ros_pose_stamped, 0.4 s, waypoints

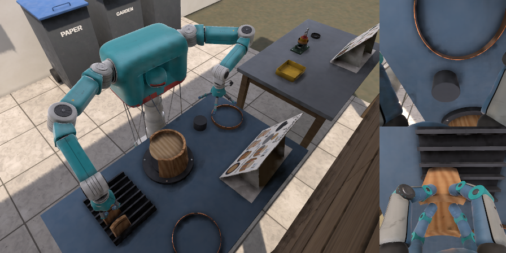R 495 -565 155, -9 -2 -100, 67 74 -8, 29, tips 0 -21 123, 21 0 123, 0 22 123, -21 0 123. L 354 217 125, 1 0 -100, 82 57 1, 126, tips 0 105 99, 104 0 100, 0 -104 100, -104 0 100. Base. Camera 972 -570 1067, -48 44 -76, 67 74 1
right_pose: {position: {x: 0.4954, y: -0.5651, z: 0.1549}, orientation: {x: -0.361, y: -0.932, z: 0.025, w: 0.041}}
right_gripper: {position: 0.0293}
right_thumb: {thumb_x: 0.0000, thumb_y: -0.0208, thumb_z: 0.1230}
right_index: {index_x: 0.0206, index_y: 0.0000, index_z: 0.1234}
right_middle: {middle_x: 0.0000, middle_y: 0.0219, middle_z: 0.1230}
right_ring: {ring_x: -0.0211, ring_y: 0.0000, ring_z: 0.1232}
left_pose: {position: {x: 0.3540, y: 0.2167, z: 0.1253}, orientation: {x: 0.462, y: 0.887, z: 0.002, w: 0.003}}
left_gripper: {position: 0.1261}
left_thumb: {thumb_x: 0.0000, thumb_y: 0.1049, thumb_z: 0.0990}
left_index: {index_x: 0.1039, index_y: 0.0000, index_z: 0.1004}
left_middle: {middle_x: 0.0000, middle_y: -0.1040, middle_z: 0.1003}
left_ring: {ring_x: -0.1040, ring_y: 0.0000, ring_z: 0.1003}
base: {forward: 0.0000, left: 0.0000, turn_left: 0.000}

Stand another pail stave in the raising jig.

right_pose: {position: {x: 0.4950, y: -0.5647, z: 0.1461}, orientation: {x: -0.356, y: -0.933, z: 0.026, w: 0.040}}
right_gripper: {position: 0.0007}
right_thumb: {thumb_x: 0.0000, thumb_y: -0.0057, thumb_z: 0.1152}
right_index: {index_x: -0.0029, index_y: 0.0000, index_z: 0.1110}
right_middle: {middle_x: 0.0000, middle_y: -0.0001, middle_z: 0.1116}
right_ring: {ring_x: 0.0013, ring_y: 0.0000, ring_z: 0.1115}
left_pose: {position: {x: 0.3535, y: 0.2164, z: 0.1257}, orientation: {x: 0.458, y: 0.889, z: 0.004, w: 0.001}}
left_thumb: {thumb_x: 0.0000, thumb_y: 0.1045, thumb_z: 0.0990}
left_index: {index_x: 0.1052, index_y: 0.0000, index_z: 0.0991}
left_middle: {middle_x: 0.0000, middle_y: -0.1058, middle_z: 0.0981}
left_ring: {ring_x: -0.1059, ring_y: 0.0000, ring_z: 0.0981}
base: {forward: 0.0002, left: 0.0000, turn_left: 0.001}
